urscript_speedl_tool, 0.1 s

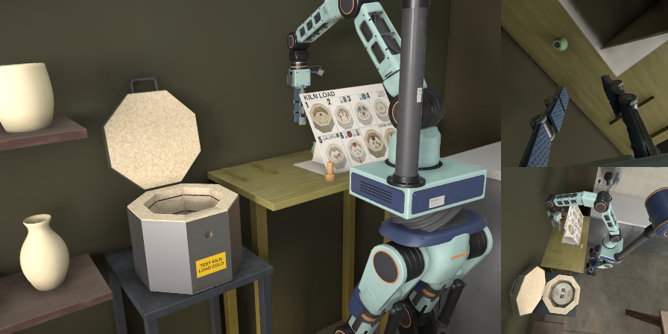R 174 288 1636, 0 100 0, 16 0 -99, 56. Base. Camera 1370, -1 28 96, 100 5 0

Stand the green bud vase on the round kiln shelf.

speedl(in_tool([0.188, -0.090, 0.098, 0.03, 0.00, -0.20]), a=5)
rq_move(152)
set_base([0.000, 0.000, 0.00])
